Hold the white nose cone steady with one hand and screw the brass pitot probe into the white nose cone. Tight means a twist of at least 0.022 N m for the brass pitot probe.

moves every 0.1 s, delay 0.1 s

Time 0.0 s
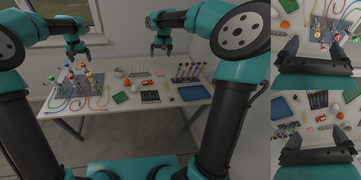C549 R542592397500600500400500492094 L418596391500600500400500493094

hold
R499502500499501501500 L500500500500486500500
R498506501498503502500 L500500500500465500500
R496511502495505503500 L500500500500452500500
R493516502492508505500 L500500500500449500500
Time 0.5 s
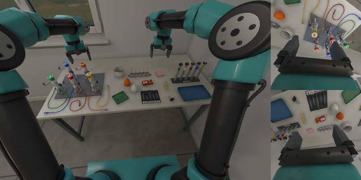C549 R541594398498600497400498496094 L418597391500600500409500459094

R491521503490511507496 L500500500500447500500
R490523504490512508500 L500500500500447500500
R490523504489512508500 L502502500500456500497
R489523504489513508500 L506507500499474501500
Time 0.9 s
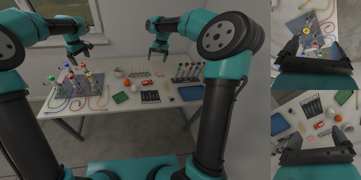C549 R537604399484597482402487516090 L418597391500600500471500404091

R489525504489513508497 L512515500498487503490
R490524504489512508500 L520526499497489505500
R490523505489513508500 L527534498496486507489
R490523505489513509500 L530537497495485508500
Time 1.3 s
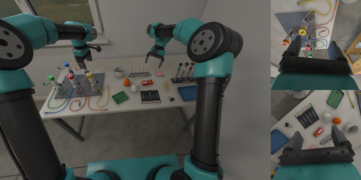C549 R532615401468590471410480538087 L426607391493600495493494400072

R489523505489512509496 L531538497495485508489
R489524505488512508500 L532539497495484508500
R489523505488513508500 L532539497495484507488
R490524506489513508500 L532539498495484507500
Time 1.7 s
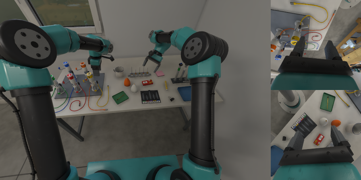C549 R528624403453581464420478555083 L439622390485598486515488402057

R490523505489513508497 L531537497495484508488
R490525505489513509500 L532538497495483508500
R490526506489513509500 L533539497495483507489
R490528506489513508500 L530539498495484507500
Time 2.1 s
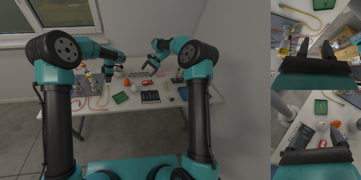C549 R523636406434565463438480576080 L454641388478593472544483412031

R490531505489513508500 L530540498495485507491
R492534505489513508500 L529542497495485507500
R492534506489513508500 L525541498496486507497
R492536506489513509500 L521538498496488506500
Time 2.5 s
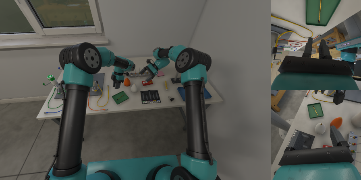C549 R519650408420550467456488589080 L467660388476588460565483425019

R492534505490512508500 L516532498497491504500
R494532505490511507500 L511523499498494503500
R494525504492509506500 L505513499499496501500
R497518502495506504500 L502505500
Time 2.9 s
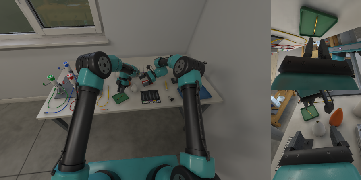C549 R516664410410537475472498596080 L472670387476585454573484433019

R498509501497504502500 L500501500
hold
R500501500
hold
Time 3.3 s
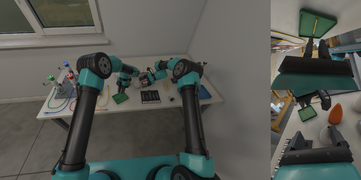C549 R515666411409534477476500597080 L472670387477586454573484433019

hold
R501500501500502500500 L497509497501501501497
R502500502500506500500 L495518494
R504499503500511500500 L494523493
R506499504500515500500 L495522495501500501500
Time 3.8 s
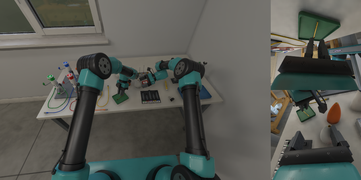C549 R516666411408534483482500598080 L471675385475586455572485433016

R507498504500517500500 L497517497
R507498504500518500500 L500509499
R507498505500519500500
R508499505500519500500 L500501500
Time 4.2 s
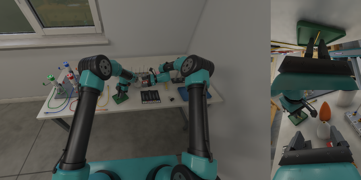C549 R519666413407534511512500599080 L470681384475586455573487433016

R507499504500517500500
R506499503500514500500
R504499502500510500500
R502499502500506500500
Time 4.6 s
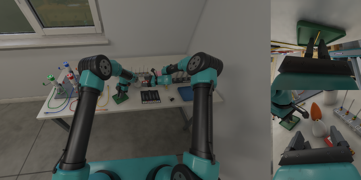C549 R521665415411534531533500594080 L470681384475586456573487433016

R501499501501503500500
R500500500
R500500500500500500500
hold
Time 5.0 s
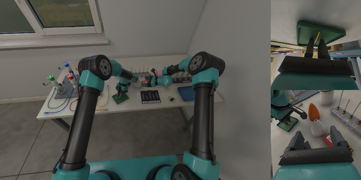C549 R522665415412534534536500593080 L470681384475586456573487433016

hold
hold
L500501500500501500484
hold
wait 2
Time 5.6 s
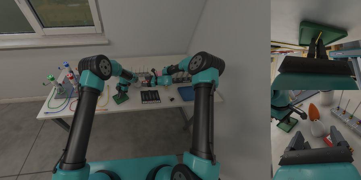C549 R522665415412534533536500593080 L470682384474586456572487432003

hold
hold
L500493500
L501485500500500499500
L504479503503500495500
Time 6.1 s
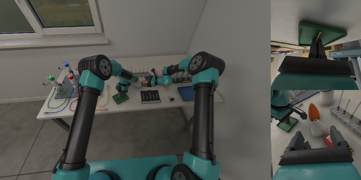C549 R522665415412534533536500593080 L470679384474586456572486432003

L507477506507501491500
L508476508509502489500
L509477509509502488500
L510477510510502487500
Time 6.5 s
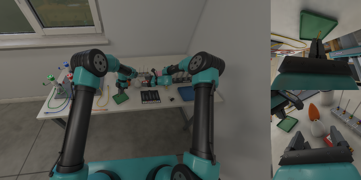C549 R522665415412534533536500593080 L473670387486593466568484429003

L511477510511503486500
L511477510511503486500
L511477510511502486500
L511478511511502486500
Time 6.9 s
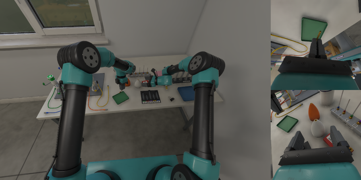C549 R522665415412534533536500593080 L477659391504598482562483423003

L512480511511502486500
L513483512511503486500
L514486513511503485500
L516490514510503485500
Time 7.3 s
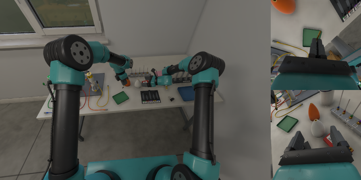C549 R522665415412534533536500593080 L483651396525597498555484418003

R499501500 L518492516511502486500
R495506503 L519496518511502486500
R489511506500500500497 L519498518511503485500
R482514508 L519499518511503485500
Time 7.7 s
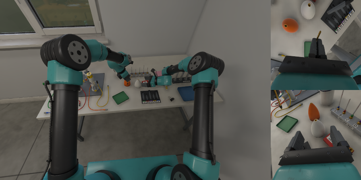C549 R520667416412534533535500593080 L491648404545588512549486414003

R479514509500500500495 L519499518511502486500
R479514509 L519499518510502486500
R480511508 L519498517510503486500
R484508506 L518500516511503486500
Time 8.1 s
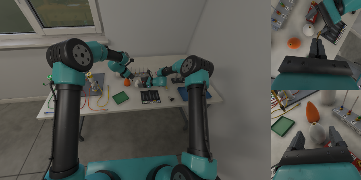C549 R511673420412534533535500594074 L500648412563574523543491410003

R491504504500500500460 L516502514511502486500
R496501502500500500460 L514504512510502486500
R499500501500501500460 L512505511509503487500
R500500500500501500490 L508505507507502491500
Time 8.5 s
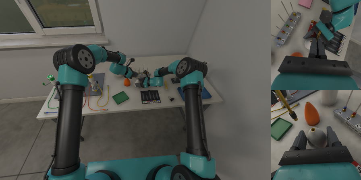C549 R507674421412534533535500594059 L506649418577556531539498408003

R500500500500500500490 L504504504504501494500
R500500500500500500490 L501502502502500497500
hold
hold
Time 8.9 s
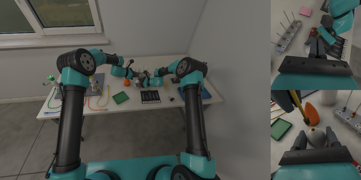C549 R507675421412534534536500593058 L508650419581548533538500407003

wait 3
L499503501
L498507501
L498510501
L498510502
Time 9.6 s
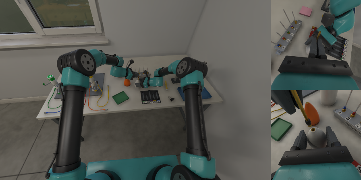C549 R507675421412534534536500593058 L508652420581548533538500407003

L498509501
L499507500
L500505500
L500504501500502500500
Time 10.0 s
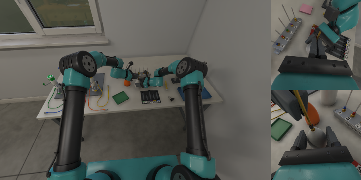C549 R507675421412534534536500593058 L507655420581548533538500407003

L500502501500509500500
L500502501500516500500
L500502501500519500500
L500502501500519500500
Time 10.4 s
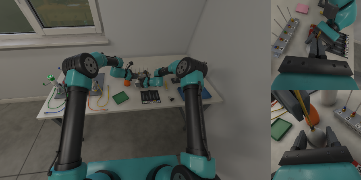C549 R507675421412535534536500593058 L507656421586547519522500402003

L500502501500519500500
L501502502500520501500
L501502502500520501500
L501502501500518501500
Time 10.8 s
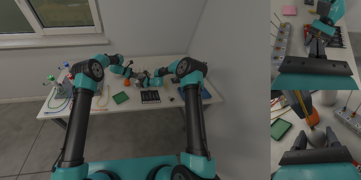C549 R507675421412534534536500593058 L507656421588548494493500400003

L501500501500511501500
L501498500500504500500
hold
hold
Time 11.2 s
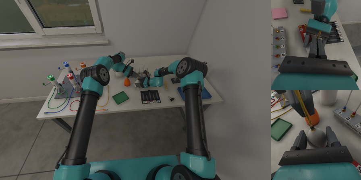C549 R507674421412534534536500593058 L507656421586548482479500402003

hold
L500499500500500500517
hold
hold
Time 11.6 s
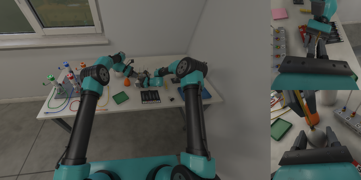C549 R507675421412534534536500593058 L507655421586548482479500402018

hold
L501500500501500504500
L501500500502499511500
L502499500503498516500
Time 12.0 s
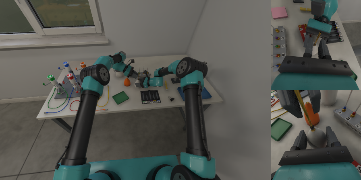C549 R507675421412534534536500593058 L507655421583552482479500402020

L502499499503497517500
L503498499503497517500
L502499500503498517500
L502499500503498518500
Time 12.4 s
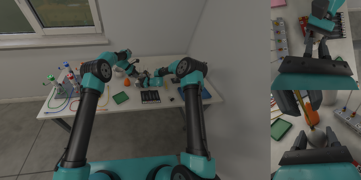C549 R507675421412534534536500593058 L508655421566574489483500401020

L502499499503498518500
L501498500503498518500
L501498500503498518500
L502497500503498518500
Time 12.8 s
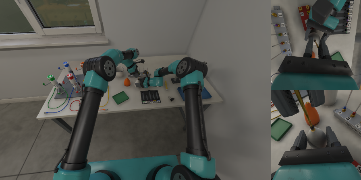C549 R507675421412534534536500593058 L508654421544590494487500401020

L501498499502497517500
L501498500502497517500
L501498500502498518500
L501497500502498518500
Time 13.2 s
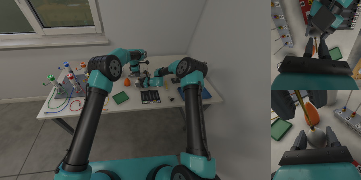C549 R507675421412534534536500593058 L509653421519598498490500400020

L501497500502498518500
L501497500502498514500
hold
hold
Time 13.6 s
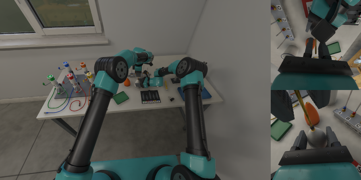C549 R507675421412534534536500593058 L509652421501600501493501400020

hold
hold
L500500500499484500494
L500500500499467500500
L500501500500462500500
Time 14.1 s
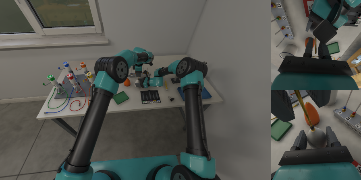C549 R507675421412534534536500593058 L509652421500600500510500400014

L500501500500461500500
L500500500500461500500
L500500500500464500500
L500500500500478500500
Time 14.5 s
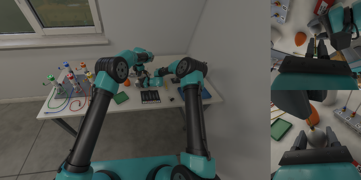C549 R507675421412534534536500593058 L509652421500600500563500422014

L500500500500492500500
hold
hold
L498500500
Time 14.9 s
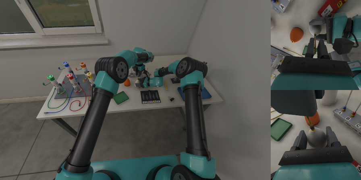C549 R507675421412534534536500593058 L509652421500600500573500431014

L497500500500501500486
L497500500500504500500
L499500500500510500500
L500500500500527500500
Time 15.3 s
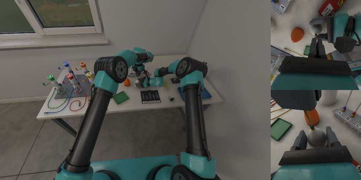C549 R507675421412534534536500593058 L508652421500600500569500428003

L500500500500544500500
L500500500500551500500
L500500500500552500500
L500500500500552501500
